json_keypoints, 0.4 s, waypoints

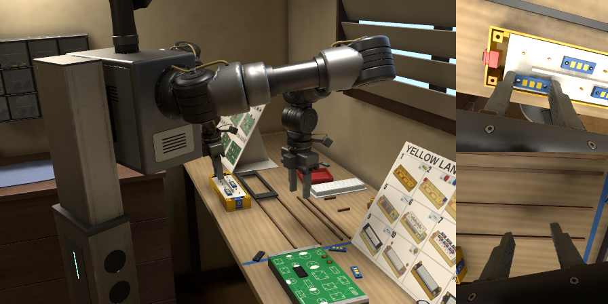R 372 -297 882, 0 1 -100, -20 -98 -1, 47. L 391 76 834, 11 -6 -99, -46 -89 0, 43. Base. Camera -565 -1069 1415, 62 71 -32, 74 -67 -6
{"right": {"points": [371.4, -297.2, 1002.3, 378.4, -263.8, 882.5, 364.7, -329.3, 882.1]}, "left": {"points": [377.9, 82.6, 953.1, 376.5, 47.6, 834.1, 405.3, 103.5, 834.0]}, "base": [0.0, 0.0, 0.000]}

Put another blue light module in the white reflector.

{"right": {"points": [371.5, -297.1, 1002.3, 378.4, -263.7, 882.5, 364.8, -329.2, 882.2]}, "left": {"points": [378.3, 82.5, 946.3, 379.2, 52.0, 827.3, 403.4, 99.0, 827.1]}}
